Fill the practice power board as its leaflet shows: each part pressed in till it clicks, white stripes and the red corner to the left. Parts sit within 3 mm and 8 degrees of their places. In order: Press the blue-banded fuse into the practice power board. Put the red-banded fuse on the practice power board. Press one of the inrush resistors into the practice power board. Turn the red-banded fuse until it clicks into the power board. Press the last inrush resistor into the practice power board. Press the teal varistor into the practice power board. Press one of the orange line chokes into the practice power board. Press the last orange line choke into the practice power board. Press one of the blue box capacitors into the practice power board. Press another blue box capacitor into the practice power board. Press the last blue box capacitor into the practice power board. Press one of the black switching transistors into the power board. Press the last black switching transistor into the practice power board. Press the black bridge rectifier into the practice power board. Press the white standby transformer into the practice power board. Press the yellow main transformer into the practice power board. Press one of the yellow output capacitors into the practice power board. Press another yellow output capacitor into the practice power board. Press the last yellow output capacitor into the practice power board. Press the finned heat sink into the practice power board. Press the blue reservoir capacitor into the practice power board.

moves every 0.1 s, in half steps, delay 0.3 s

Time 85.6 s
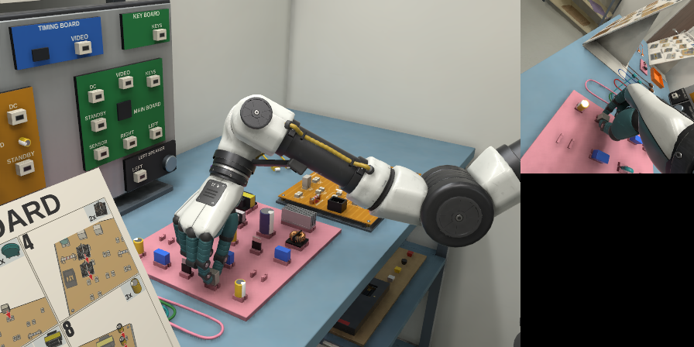C523 R488609424498600497445496416000t515536624i517557625m506544569r490540561l479540555e573580425

R538438566500534500500t502511497m500500497l500501498
R543456579500538500500
R544474582501538498500m500501497r500501499
R542486580501538498500
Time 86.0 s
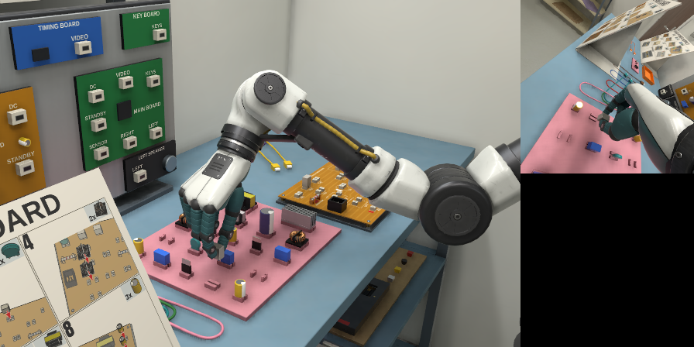C523 R491597431497600498435496424000t515536624i517557625m506544566r490540558l479541553e575582429

R542492580500538500500
R544496582500538500500t502512496r499501499l500501499
R545496583500540500500
R544496582500540500500
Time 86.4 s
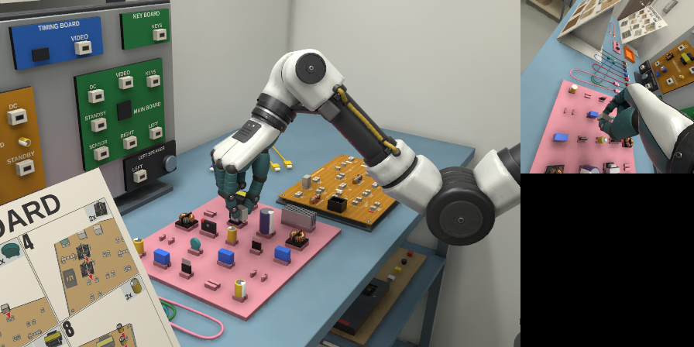C523 R500593447497600499417496444001t515535624i517557625m506545563r490541557l478541552e583587440

R544496582500540500500
R544498582501538498500
R544498582501538498500
R544496582500538500500
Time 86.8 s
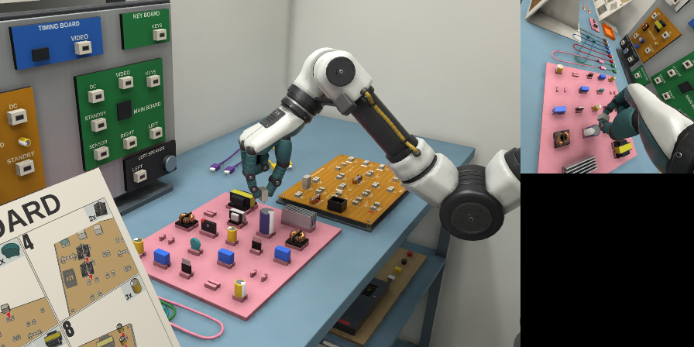C523 R509592465496600499405496469001t515536624i517557625m506545563r490542556l478542551e595591454

R544496582500540500500
R545496580500540500500
R544498582500540500500
R542498580502538501500
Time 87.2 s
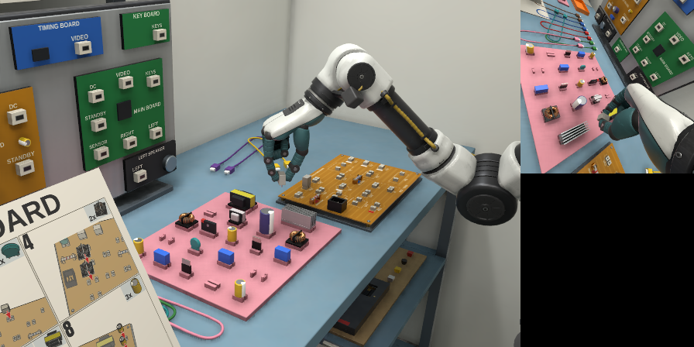C523 R518593484496600500400496500001t516536624i517557625m506545563r490542556l478542551e608589468

R544502582503540500500
R545508583501540498500
R543520579500538500500
R539534575500536500500
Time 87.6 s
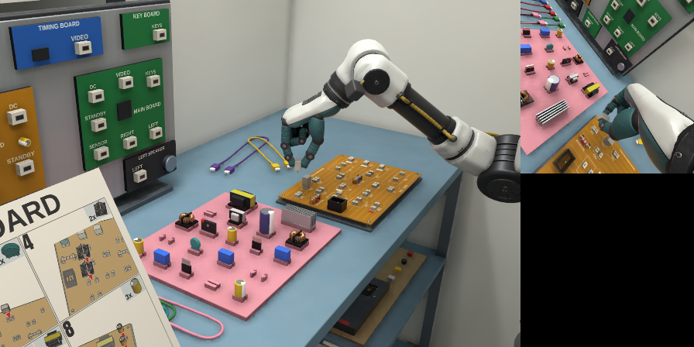C523 R526593499496600501403496524001t516536624i517557625m506545563r490542556l478542551e621584480

R532544558500530500500
R520546535502520501500
R511536515503512500500
R504518501
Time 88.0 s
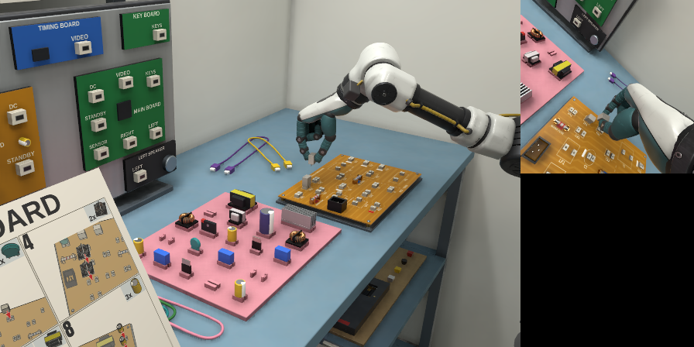C523 R534599515497600501413497549001t516536624i517557625m506545563r490542556l478542551e632578486

hold
hold
hold
R500498497503504500500
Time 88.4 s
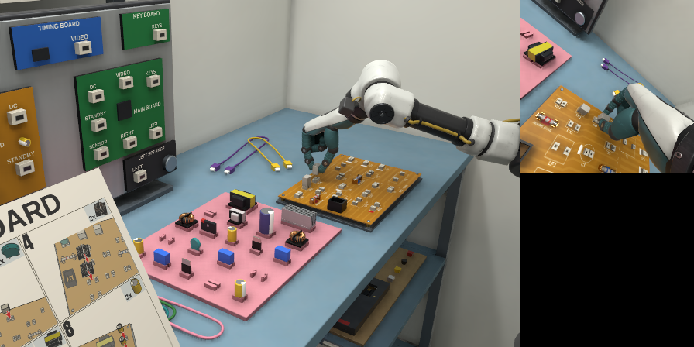C523 R536605519497600502417496555001t516536624i517557625m506545563r490542556l478542551e633580485

R500502497503510500500
R501502496503510500500
R501500498
R501500498
R501500498
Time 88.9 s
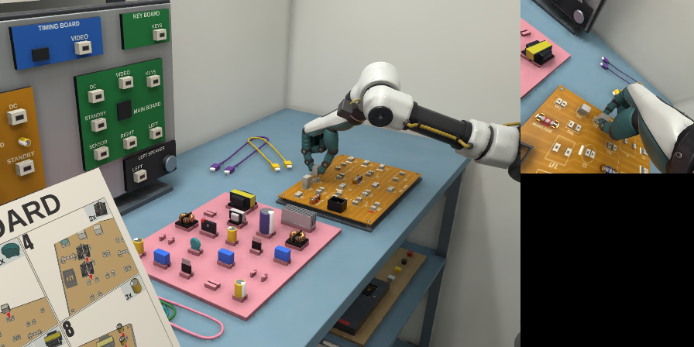C523 R536606519498600504419496559001t516536624i517557625m506545563r490542556l478542551e632583482

R501502498
R501502498
hold
hold
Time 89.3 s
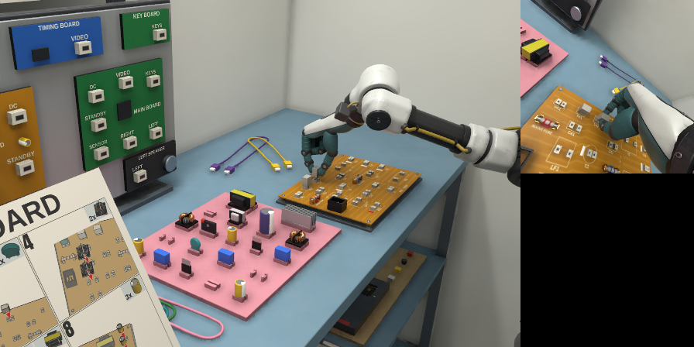C523 R536606519498600504420496559001t516536624i517558625m506545563r490542556l478542551e632583482

R503500497
Rt503511496r500501500
R503504497
R503508497
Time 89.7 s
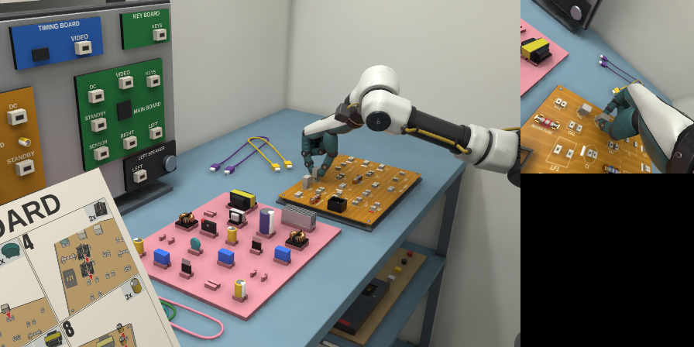C523 R536607519498600504420496559001t515536624i517558625m506545563r490542556l478542551e632583482

R503510497
R503512497
R503514497
hold
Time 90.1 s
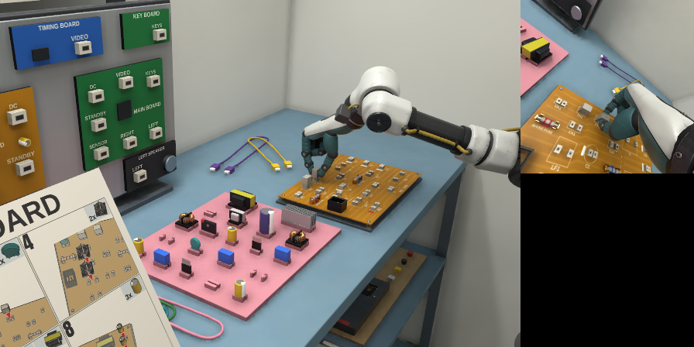C523 R536607519497600505420495559000t516536623i517558625m506545563r490543556l478542551e632584482

hold
hold
R503502497
R501498496
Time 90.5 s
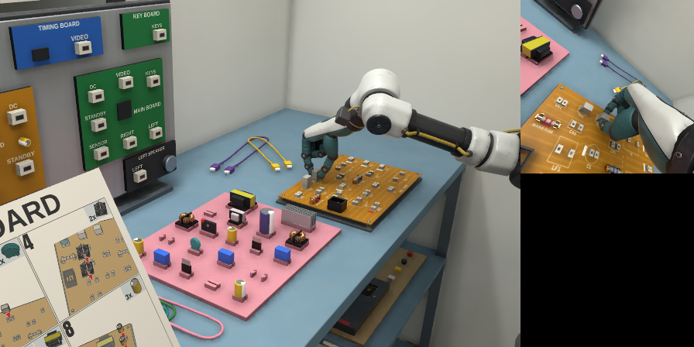C523 R536608519497600505420495559000t516536623i517558625m506545563r490543556l478542551e632584481

R501494496
R501492496
hold
hold
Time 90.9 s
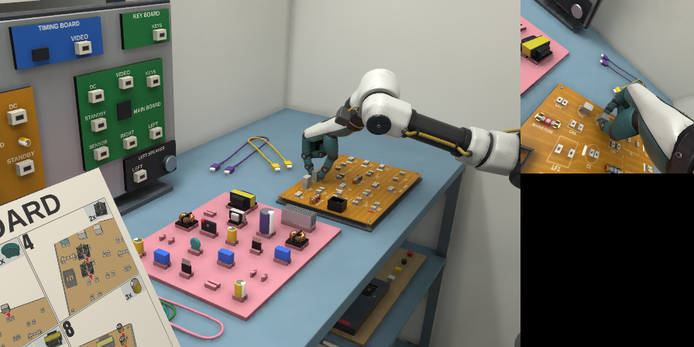C523 R536608519498600504420495559000t516536623i517558625m506545563r490543556l478542551e632584481

Rt501505499i500494498
R503496497t501500500i500499500
R503494497t500498500i500502500
R501488496500498500500t500496500i500504500
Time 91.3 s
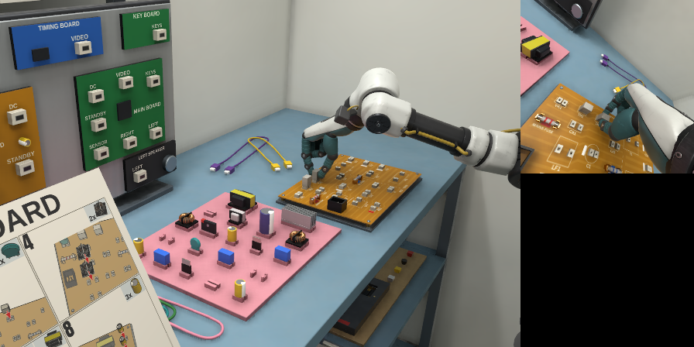C523 R536608519498600504420496559001t516536623i516558625m506545563r490543556l478542551e632584481

R493472489500492500500
R483458477500484500500t500498500
R470456461502474501500t500499500i500501500m500499503r500499502l500499502
R462464446502466501500t500499500i499501500m500499504r500499504l500499503
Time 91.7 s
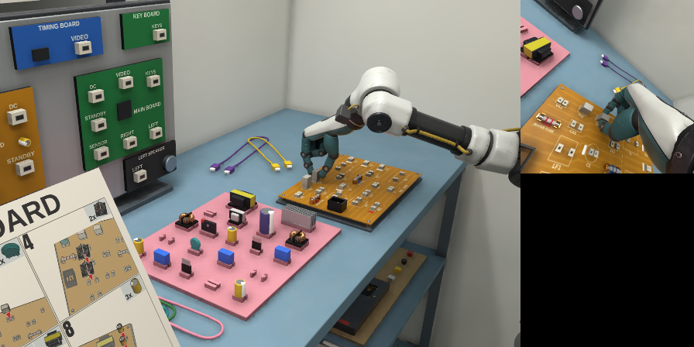C523 R536606518498600504418496558006t515532624i516562625m506545562r490543556l478542551e632583482

R457476440499462502500t500498501i499501500m500499508r500497505l501498506
R454484440499462502500i499501500r500499506l501499503
R454490440499462502500m500500504r500500504
R455492438500462503500t500499500m500500502r500500504l500500502
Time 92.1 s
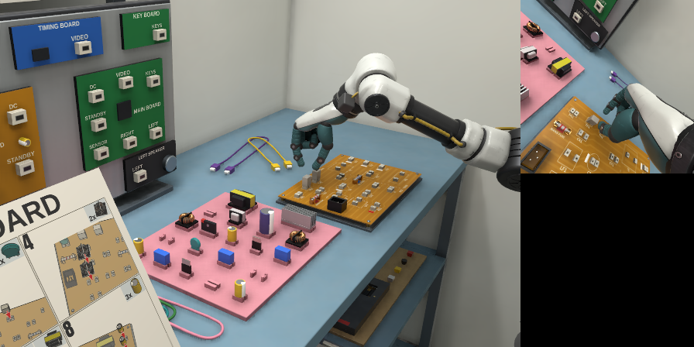C523 R528599509496600504408495539008t515531624i515564625m506544567r490541560l478541554e624585480

R457494440500462503500m500500502r500500502
R455496441499462502500m500500502r500500502
R455496441499462502500m500500502l500500502
R455496441499462502500m500500502r500500501
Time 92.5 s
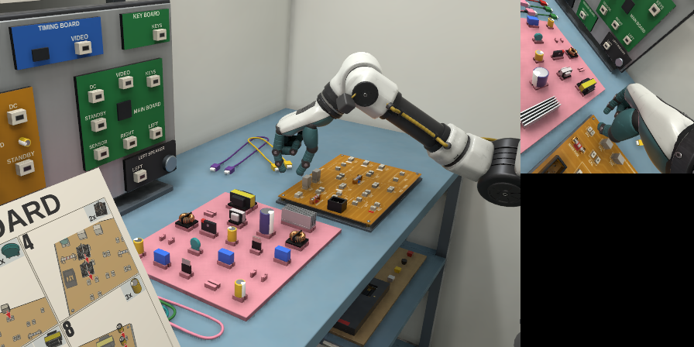C523 R519598497494600502401494513009t515530624i515564625m506543571r490540565l478540557e614588473

R455496441502464501500m500500502
R454494440500464503500l501499501
R455496438499462502500
R457496440499462502500
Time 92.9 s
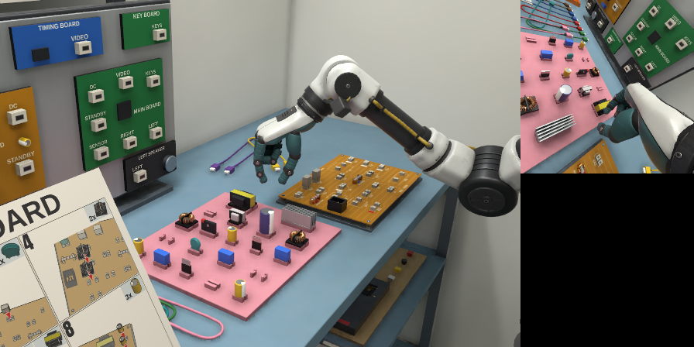C523 R509598485493600500401493486009t515529624i515564625m506543573r490540566l478540559e602588465

R457496440499462502500
R455496441499462502500
R454496440499462502500
R454496440499462502500
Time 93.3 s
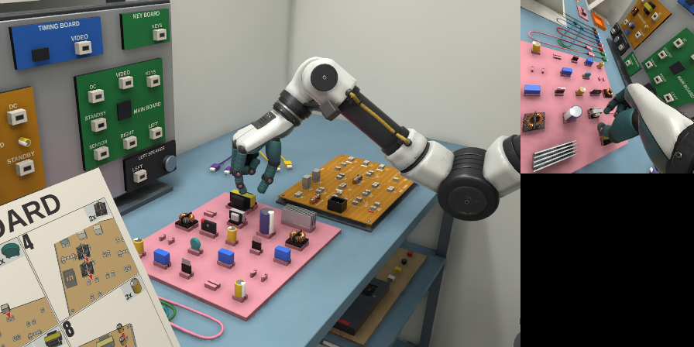C523 R500598473493600498408492460009t515529624i515564625m506543574r490540566l479539560e590586457

R454498440499462502500
R454500440499462502500
R457506440499462502500
R457510442499464502500
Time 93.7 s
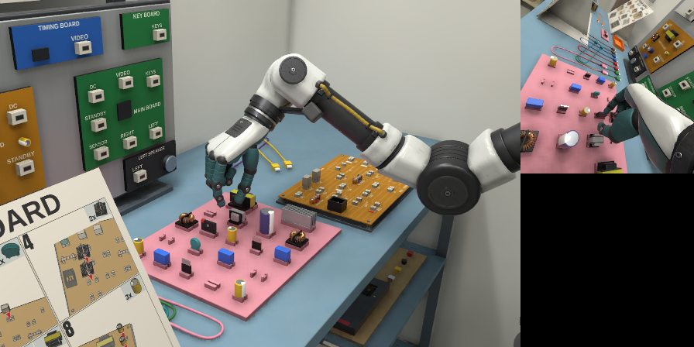C523 R490599461493600495422491437009t515529624i515564625m506543574r490540566l479539560e579579451

R463520450500468500500
R471524460502474501500
R485518477502486501500
hold
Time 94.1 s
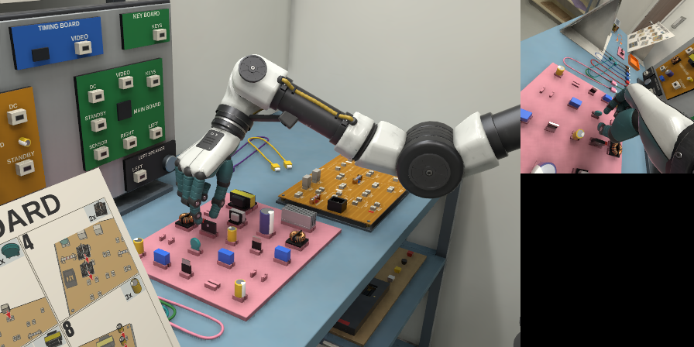C523 R481602450495600492441491420009t515529624i515564625m506543574r490540566l479539560e568567445

hold
hold
hold
R503500497t500503499i500497499
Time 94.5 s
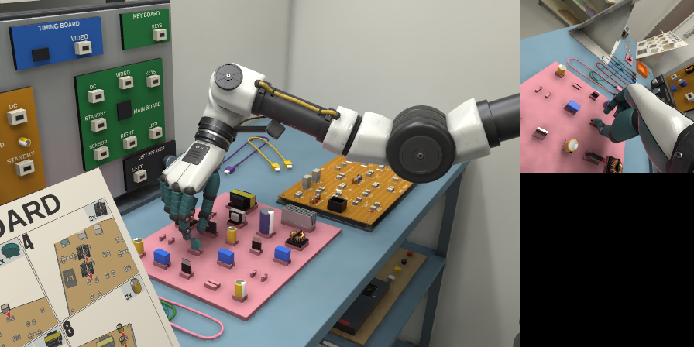C523 R479604448495600492446491416009t515529624i515564625m506543574r490540566l479539560e565564443

R501506498501500498500t500507498i501492498m500500498r500500498l500500499
R501512498t500502500i500497500m500501500r500499500l501500500
R501512498t501505499i501495499m500500499r500500499l500500499e497502500
R503516497t501508498i501493498m500500497r500500497l500500497
R503516497t500499500i500499500m500500501r500501500l500500501
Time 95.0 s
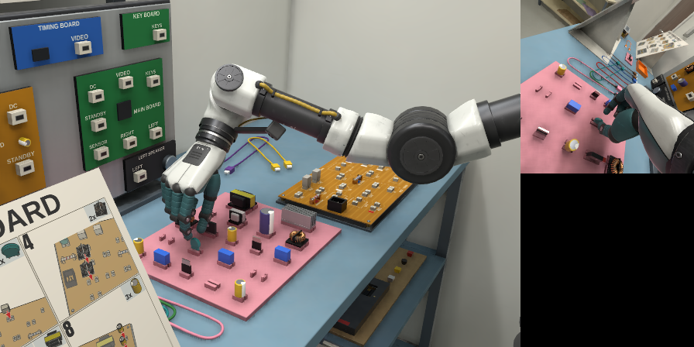C523 R479606448496600493446492416002t515534623i516559624m506543573r490540565l479539559e565563443

R503508497t499495502i499505502r500500502
R503504497t499493502i499507502m500500502r500500502l500500502
R503500497m500500501r500500501
Rt500499500i500501500
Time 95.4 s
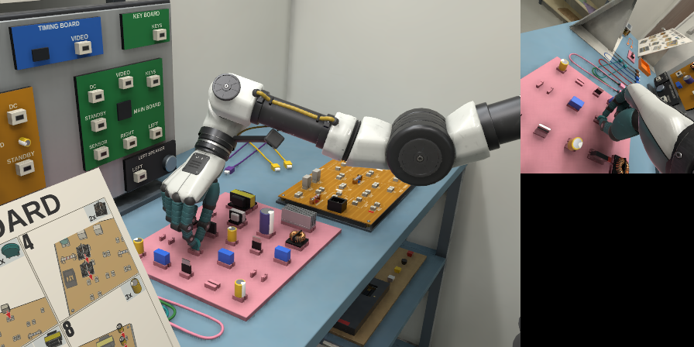C523 R479609448495600493446491416000t516536623i516557624m506544572r490540564l479539558e565564443

hold
Rt500501500
hold
hold
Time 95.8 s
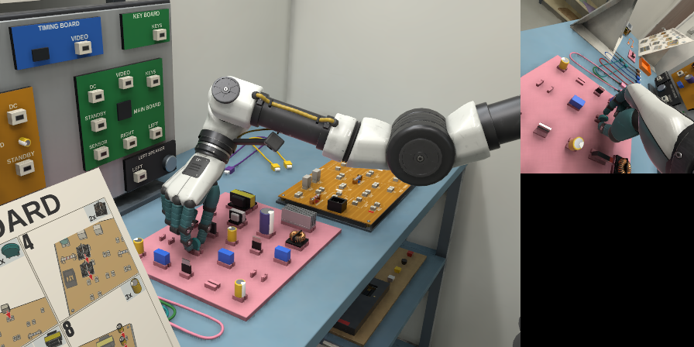C523 R479610448495600493446491416006t515532624i516562625m506544574r490540566l478539559e565565443

hold
R504496498
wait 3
Rt500505500i500495500
hold
Rt500505500i501495500
Rt500505500i501494500
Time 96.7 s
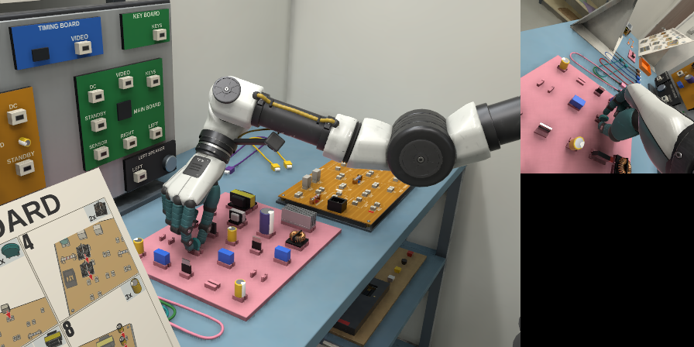C523 R479610448495600493446491416005t515532624i516561626m506544574r490540566l478539559e565565443

Rt500504500i501495500
Rt500503500i500497500
R503496497t501504498i501495497
Rt501509497i502490496m500500497r500500497l501500498
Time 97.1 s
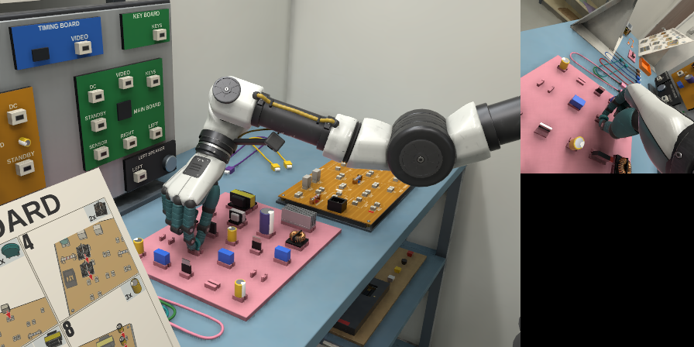C523 R479610448495600493446491416000t515537625i516556626m506544574r490540566l478539559e565565443

R503494497t501513495i502487494
R503490497m500500497r500500497l501501497
R506478502500506500500m500500497r500500497l501500497
R514462512500514500500i502488496m500500497r500500497
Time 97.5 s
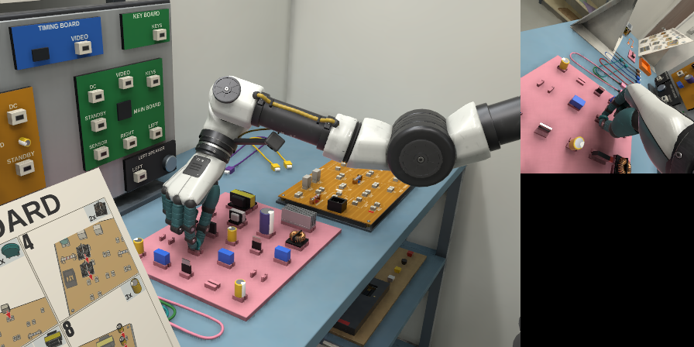C523 R479610448495600493446491416000t515538624i517555625m506544573r490540565l479539558e565565443

R525456524500524500500m500500497r500500497l500500498
R536460535500532500500
R542472541500538500500t502512496m500500497r500500497l500500498
R545480543500540500500
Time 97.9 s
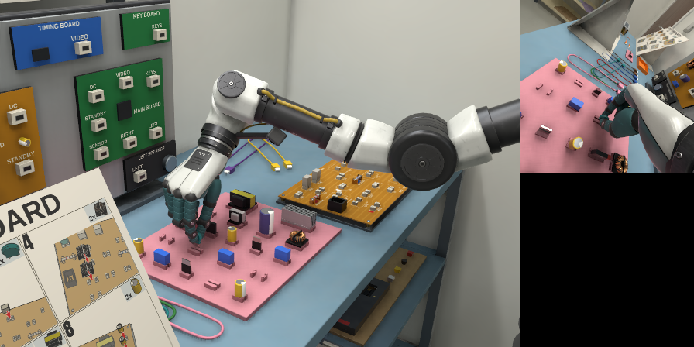C523 R481605449495600493441491420000t515539624i516555625m507544569r490540561l479539555e568570444

R543486542500538500500m500500497r500501497l500501498
R542490543500538500500
R543492545500540500500m500500497l500501499
R543494545500540500500
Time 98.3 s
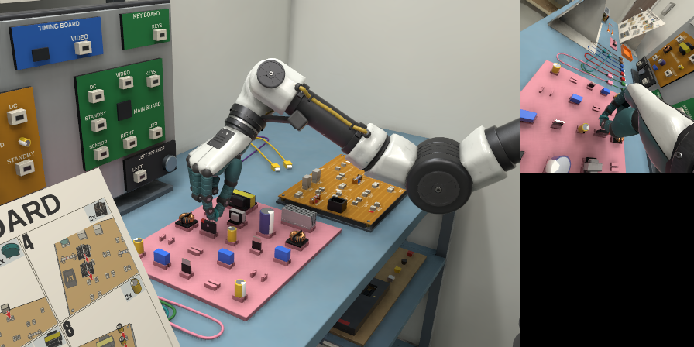C523 R489600458493600495422491438000t515539624i516554626m507544566r490540558l479539553e579581448

R543496545500540500500m500501498r499501499l500501499
R542498543500540500500
R542498543500540500500
R540496542500538500500r500502499
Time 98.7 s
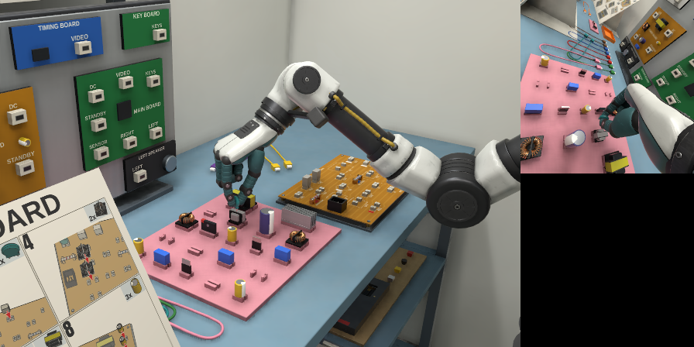C523 R497599468491600497408491462000t515539624i516554626m507544563r490541557l478541552e590588453

R540496542500538500500
R542498543501540498500
R542498543501540498500
R542498543500538500500
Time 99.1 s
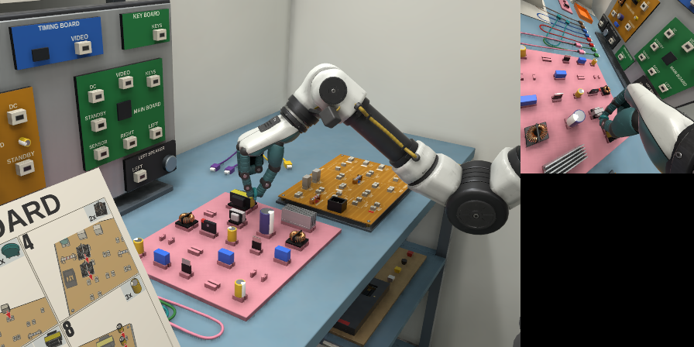C523 R505599477490600499401490489000t515539624i516554626m507545563r490542556l478542551e599592458

R543500545500540500500
R543502545502540501500
R542504543503540500500
R542508543501538498500
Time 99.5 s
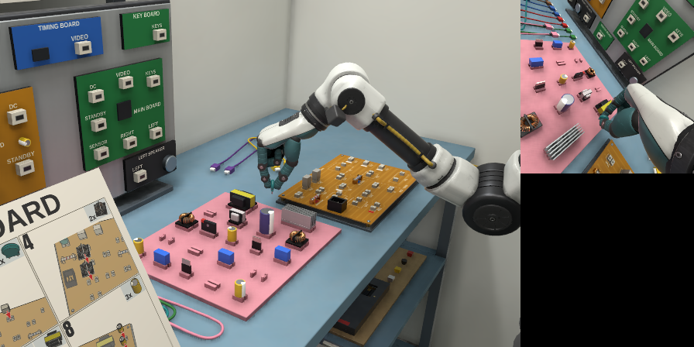C523 R514599486491600501402490517000t515539624i516554626m507545563r490543556l478542551e608594462

R539514538500536500500
R532524533500532500500
R522522521500522500500
R511512509
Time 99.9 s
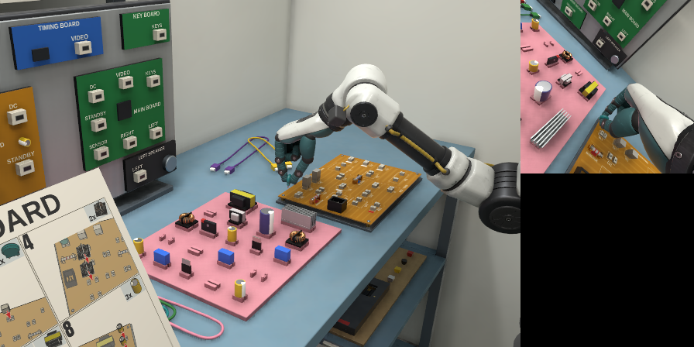C523 R522601496491600504410490543000t515539624i516554626m507545563r490543556l478542551e616595465

hold
hold
R501496496501500498500
hold
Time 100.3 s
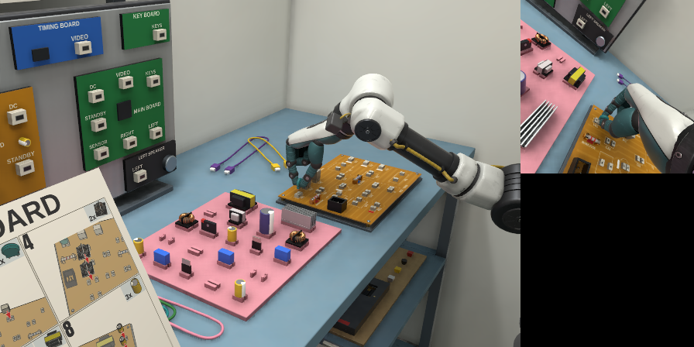C523 R526605500491600505417490555000t515539624i516554626m507545563r490543556l478542551e619596465

hold
hold
hold
hold
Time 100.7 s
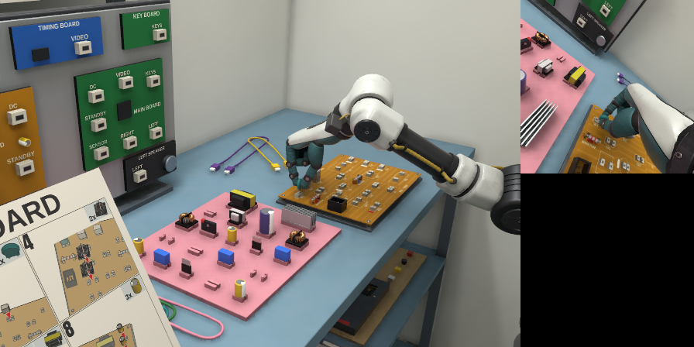C523 R526605500492600505417491555000t515539624i516554626m507545563r490543556l478542551e619596465

R498496499
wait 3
R501498498498510499500
R500500497497518497500
hold
